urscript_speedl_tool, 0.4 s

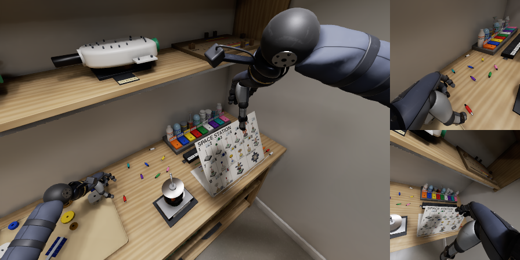R 114 247 362, 0 100 0, -3 0 100, 96, tips 15 -12 123, 21 106 124, 4 106 125, -13 107 122, -28 104 102. L -372 670 382, 42 90 10, 23 0 -97, 45, tips 15 -6 124, 15 -88 125, 6 -44 74, -10 -40 66, -22 -39 60. Base. Head -2 41. Camera 775, 0 65 76, 100 0 0

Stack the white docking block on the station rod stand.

speedl(in_tool([0.000, 0.000, 0.000, 0.00, 0.00, 0.00]), a=5) # right
rq_move(0) # right
set_thumb([0.000, 0.000, 0.000]) # right
set_index([0.000, 0.000, 0.000]) # right
set_middle([0.000, 0.000, 0.000]) # right
set_ring([0.000, 0.000, 0.000]) # right
set_little([0.000, 0.000, 0.000]) # right
speedl(in_tool([-0.193, -0.035, -0.030, 0.33, -0.02, -0.68]), a=5) # left
rq_move(134) # left
set_thumb([0.000, 0.000, 0.000]) # left
set_index([0.000, 0.000, 0.000]) # left
set_middle([0.000, 0.000, 0.000]) # left
set_ring([0.000, 0.000, 0.000]) # left
set_little([0.000, 0.000, 0.000]) # left
set_base([0.000, 0.000, 0.000])
set_head([0.00, 0.00])
